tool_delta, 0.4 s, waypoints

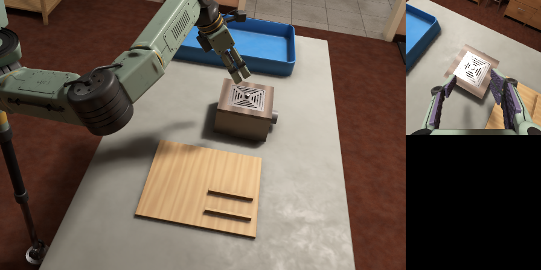R 152 642 985, 52 85 14, 33 -5 -94, 70. Base. Camera 834, 7 67 74, 99 -10 0

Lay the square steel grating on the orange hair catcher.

R499500498500501500500 B500500500
